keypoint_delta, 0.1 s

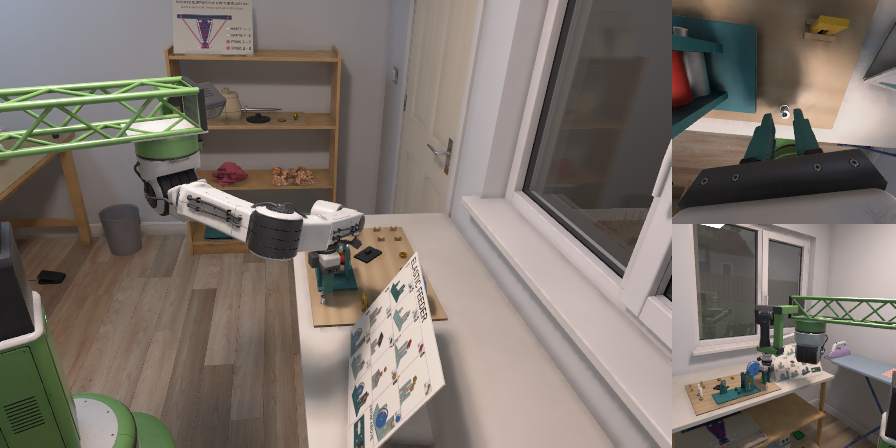R -5 791 1100, 0 100 0, 41 -1 -91, 28. Base. Camera 1659, 2 47 88, 100 -3 0

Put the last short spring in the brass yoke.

R500504500500501500500501500 B500500500
